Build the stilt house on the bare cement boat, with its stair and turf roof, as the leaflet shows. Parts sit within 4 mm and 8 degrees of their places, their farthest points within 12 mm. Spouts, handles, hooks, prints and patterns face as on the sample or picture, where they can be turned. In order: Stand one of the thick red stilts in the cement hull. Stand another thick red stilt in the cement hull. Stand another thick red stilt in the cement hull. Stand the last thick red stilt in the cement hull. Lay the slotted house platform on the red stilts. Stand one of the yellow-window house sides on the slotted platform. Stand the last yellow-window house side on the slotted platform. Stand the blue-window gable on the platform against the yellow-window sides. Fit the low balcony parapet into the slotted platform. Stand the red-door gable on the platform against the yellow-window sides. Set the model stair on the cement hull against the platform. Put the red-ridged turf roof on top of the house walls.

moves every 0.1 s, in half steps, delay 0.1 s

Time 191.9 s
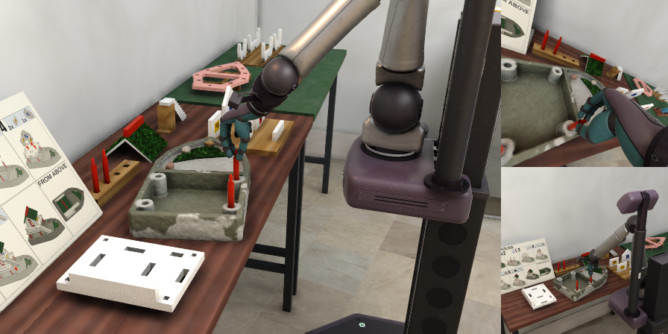C525 R493624534497600501430497571016t515529624i523560625m506561624r490541561l478540556e578511524

Rl500500502
Rr500500502
hold
Rr500500502l501500501
hold
Rr500499501
Rr500499501l500499501
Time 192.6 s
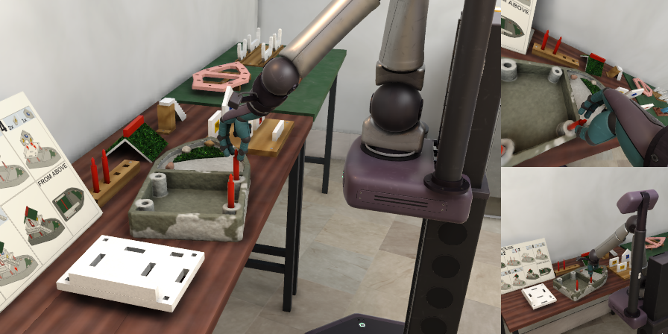C525 R493624534497600501430497571021t515528625i524564625m506565625r491540566l479539559e578511524

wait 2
R501484502
R501468502t500494500i500506500m501506500
R501450502i500507500m501507500
R497444503
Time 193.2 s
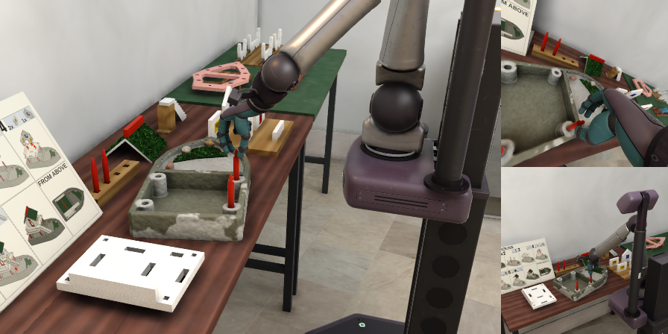C525 R493621534497600501430497571030t515524625i524569625m507569625r491540566l479539560e580510529

R483448505
R462458507
R434470512
R408480513499500498500
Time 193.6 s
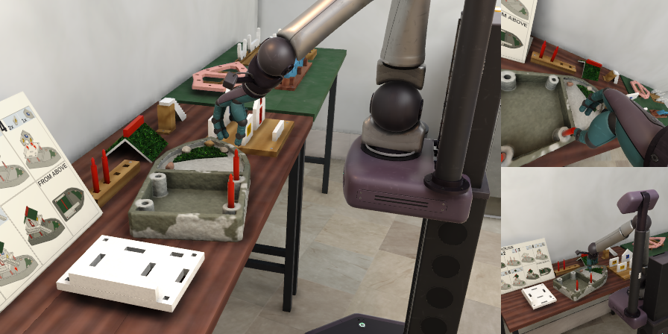C525 R488613535497600501430498571034t515523624i524571625m507571625r491540566l479539560e581510531

R388490517
R374498519
R366504520
R362508521
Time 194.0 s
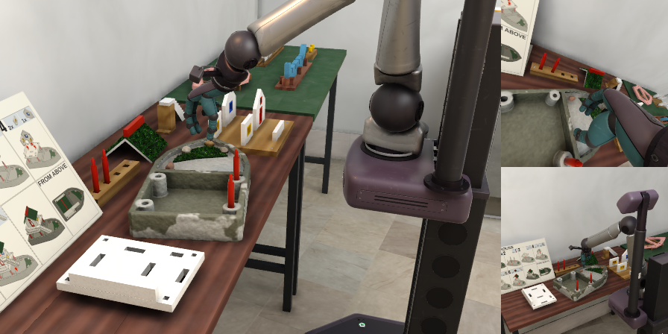C525 R469612537499600501430499571034t515523624i524571625m507571625r491540566l479539560e567514517

R362512521500500500500
R363514523
R363516523497500499500
R364516522
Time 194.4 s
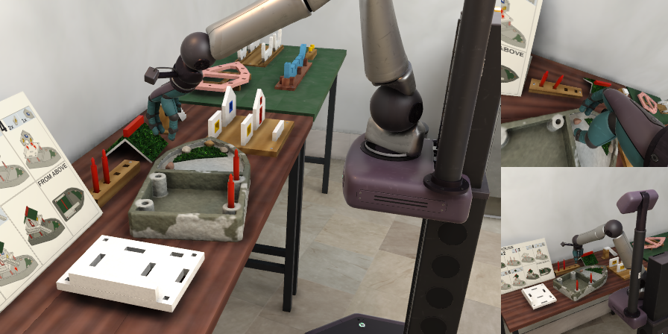C525 R447614541499600501430499571034t515523624i524571625m507571625r491540566l479539560e547523513

R366518521
R370518520
R382520517
R396520516500500500500
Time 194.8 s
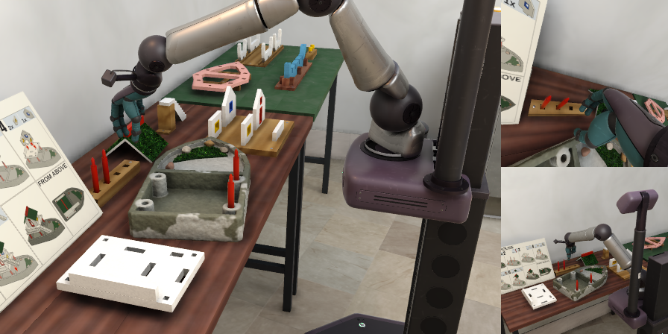C525 R426617544500600500430500571034t515523624i524571625m507571625r491540566l479539560e530534515

R419522513
R439522509
R464516506
hold
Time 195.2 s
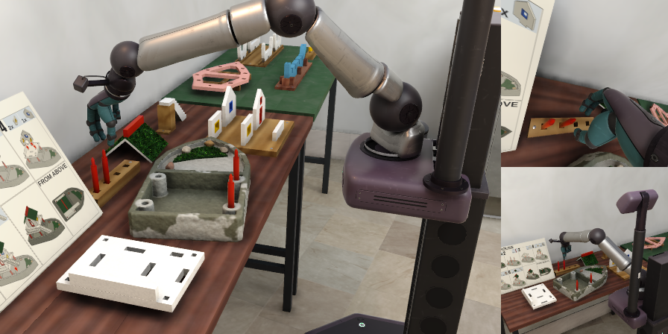C525 R414621545501600500430500571034t515523624i524571625m507571625r491540566l479539560e520542517

hold
R501500502
hold
hold
R503514501t500504500i500499500m499499500
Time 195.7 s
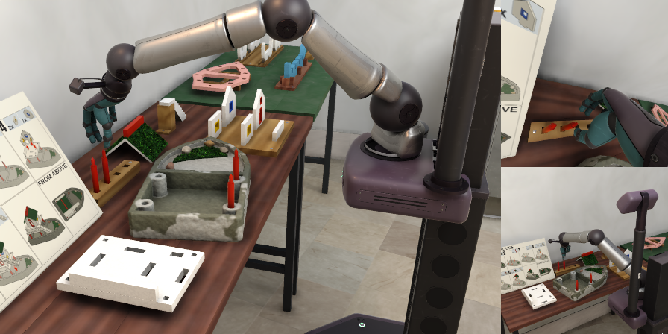C525 R413622545500600500430500571034t515523624i524571625m507571625r490540566l479539560e519543518

R504532500t500508499i500497500m499497500r500501498l500500498
R506554500t500505500i500495500m500496500r499500500l501500500
R506568500m500496500
R506566500t500502500i500499500m500499500r500500501l500500501
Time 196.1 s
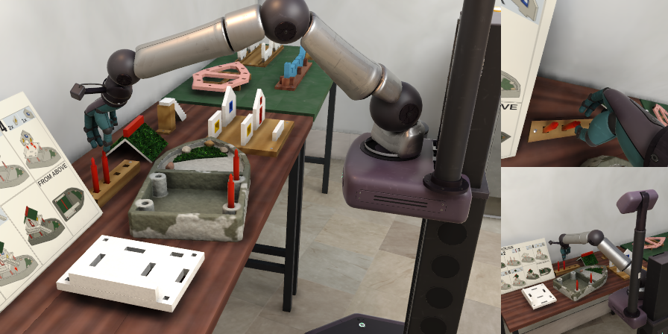C525 R414627545500600500430500571024t515528624i524567625m506568625r490540565l479539559e518546517

R504554500t500507498i500497499m500497499r500500498l500500499
R504534500t500502500i500499500m500499500r501500500l500500501
Rt500497500r500500501l500500501
Rm500500501l500500501
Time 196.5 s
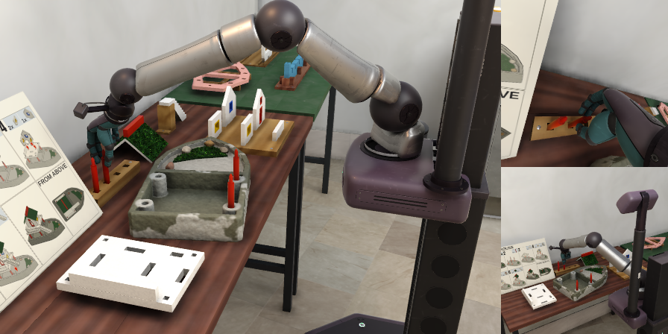C525 R414636545500600500430500571019t515532624i524565625m506566625r490540565l479539559e516548515

Rt500503500i500496500m500496500
Rt500503500
Rt500503500i500495500m500495500
Rt500503500i500495500m500496500
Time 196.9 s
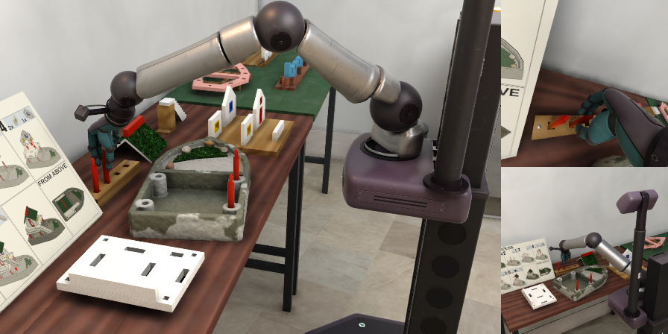C525 R414636545500600500430500571015t516532624i524562625m506563625r490540566l478539560e516548515

Ri500495500m500496500
Rt499503500i500495500m500495500
Rt499503500i500495500m500496500
Rt500499500i500499500m500495500
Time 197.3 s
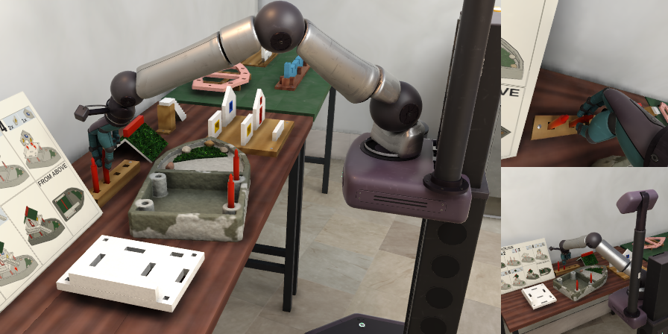C525 R414636545500600500430500571009t515534624i524557626m506557625r490540566l478539560e516548515

Rt501503499i499499499m500499499r500500499
Rt501508497i499497498m500498498r500500498l501500498
Rt501510498r500500497l501500497
Rt500508498r500500497
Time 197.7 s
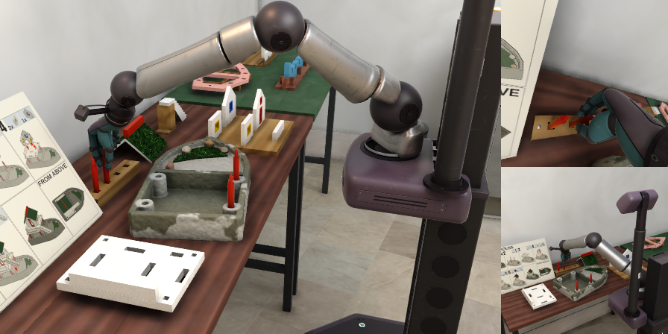C525 R414636545500600500430500571007t515534624i524556625m506557625r490540565l479539559e516548515

Ri499496499m500497499r500500497l501500497
Rr500500497
Rr500500497l501500498
Rr500500497l500500498
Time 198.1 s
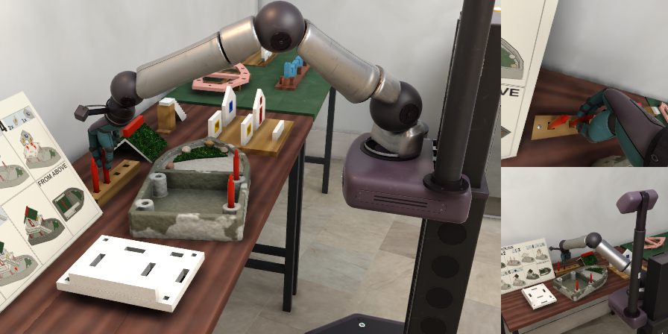C525 R414636545500600500430500571007t515535624i524556625m506557625r490540561l479539556e516548515

Rl500500498
R501496502t501508497i499495498m500496498r500501497l500500498
R501484502l500501498
R503472501
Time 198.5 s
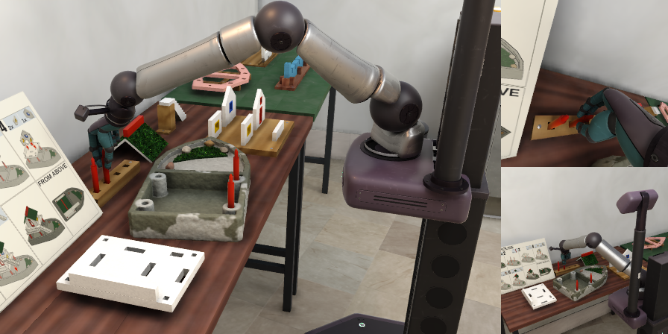C525 R414636545500600500430500571006t515535624i524556625m507557625r491540558l479539553e516548515

R503456501r499501499l500501499
R504446500t501509498l500501499
R507442491
R513444478m499496498r500502499l500501499
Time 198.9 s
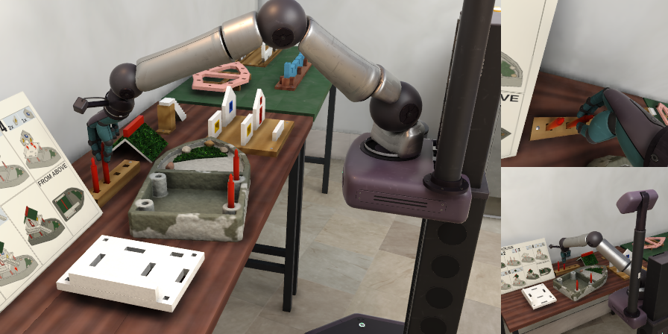C525 R414630545500600500430500571006t515535624i524556625m507557625r490541557l478541552e518545516

R522450452
R534454430t501510497
R551462408
R563468395
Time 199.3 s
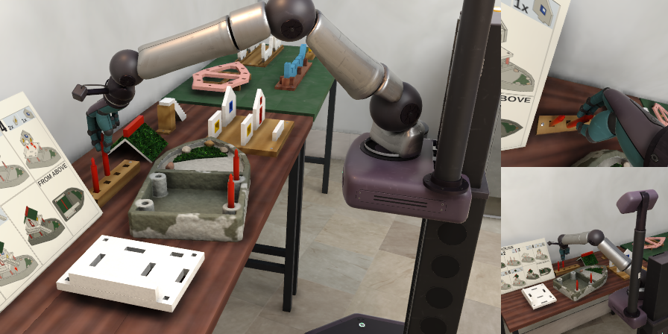C525 R417622537500600500430500571006t515535624i524556625m506557625r490543556l478542551e524540512

R574476390
R579482397
R576488411
R570490427
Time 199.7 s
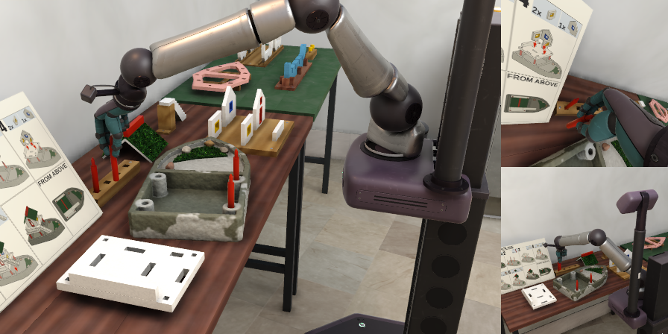C525 R428618520500600500430500571006t515535624i524556625m506557625r490543556l478542551e535535503

R563494442
R556496452
R552498458
R550502463
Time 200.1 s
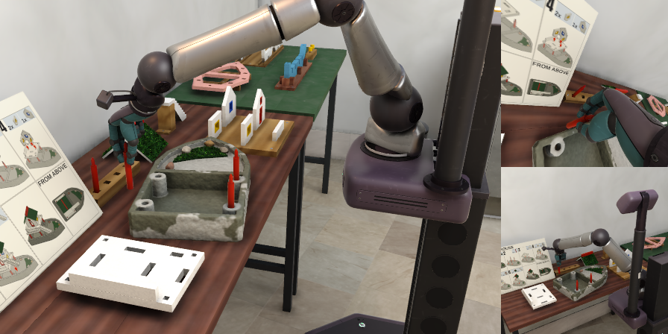C525 R438618510500600500430500571006t515535624i524556625m506557625r490543556l478542551e542532500

R544508469
R536512477
R524510486
hold
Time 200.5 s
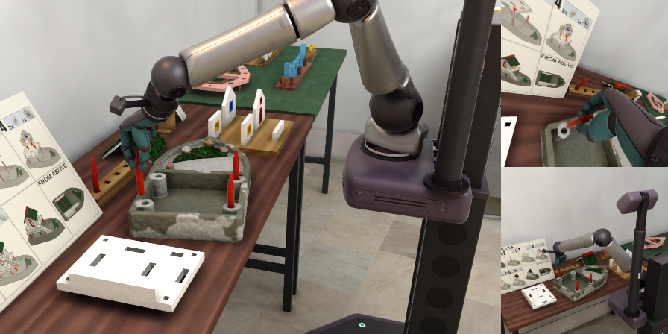C525 R444619505500600500430500571006t515535624i524556625m506557625r490543556l478542551e546530498

hold
hold
hold
R503500501
R503504501498500501500
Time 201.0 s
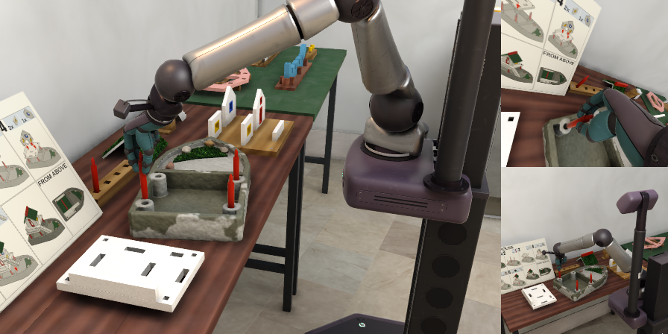C525 R445620505500600500430500571006t515535624i524556625m506557625r490543556l478542551e547530498

R503510501
R503512501497500503500
R503514501
R503512501
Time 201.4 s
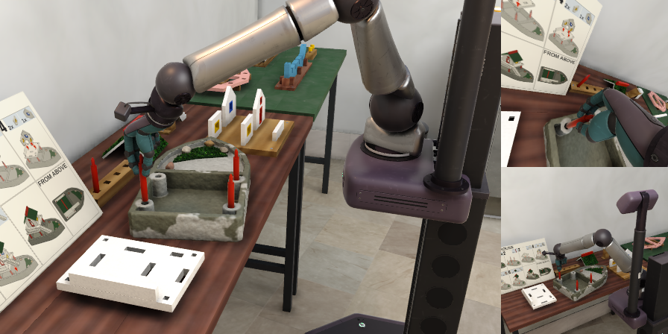C525 R445622505499600499430500571006t515535624i524556625m506557625r490543556l478542551e546531497

R503512501498500501500
R503512501
R503514501
R503514501
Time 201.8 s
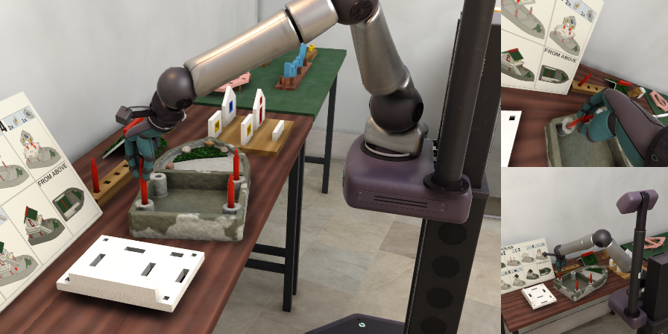C525 R445623505499600498430501571006t515536624i524556625m506556624r490543556l478542551e546531497

R504518500
R504520500
R504520500
R504522500
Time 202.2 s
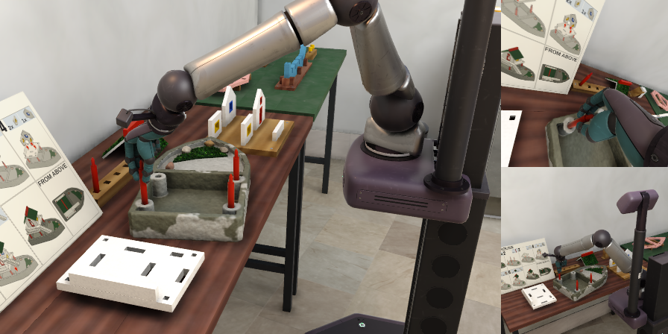C525 R445625505499600498430500571006t515536624i524556625m506556624r490543556l478542551e545532496

R504522500
R504522500
R504522500
R504522500
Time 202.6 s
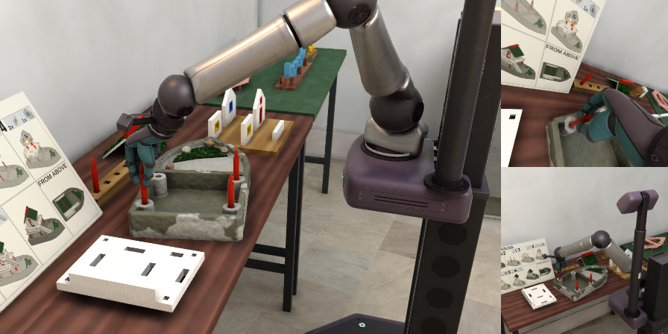C525 R445627504499600498430500571006t515536624i524556625m506556624r490543556l478542551e545533496

R504522500
R504520500
R503520501
R503520501
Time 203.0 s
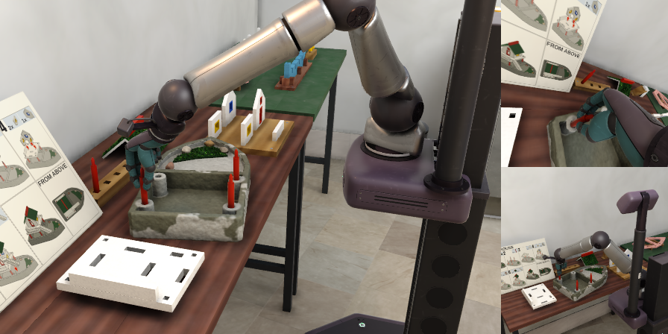C525 R445629504499600498430500571006t515536624i524556625m506556624r490543556l478542551e544534495

R503522503
R505522502
R505520502t500510497
hold
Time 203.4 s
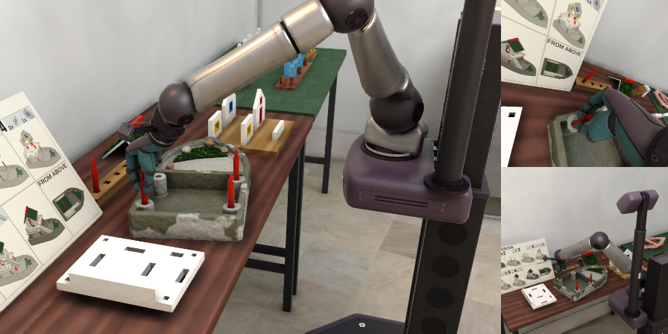C525 R445631505498600498430500571005t515536624i524556625m506556624r490543556l478542551e543534494

R504514500
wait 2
R503504501
R503496503
R503494503
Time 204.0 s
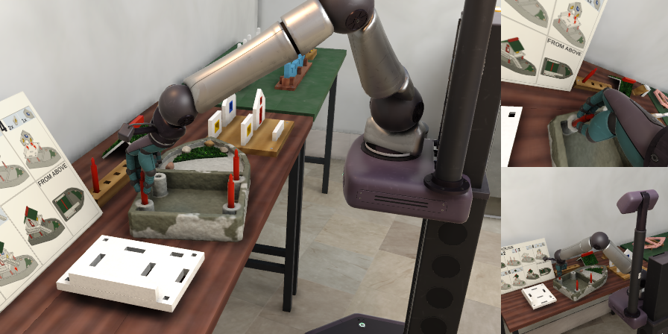C525 R445631505499600498430500571005t515536624i524556625m506557624r490543556l478542551e543534494

Rt500507498i499496499m500498500
Rt500502500i500499500m500499500
Rt500499500i500501500m500501500
Rt500497500i500503500m500503500
Rt500495499i500505499m500505499
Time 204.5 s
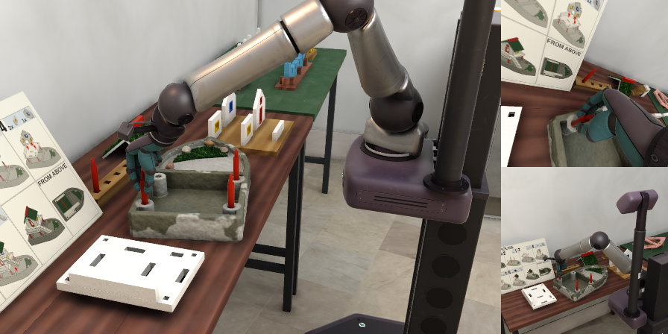C525 R445631505499600498430501571009t515534624i524558625m506558625r490543556l478542551e544534495

Rt500491500i500511500m500510500r500498504l500499504
Rt500493500i500509500r500499504l500499503
Rr500498507l501498506
Ri500501500l500499503
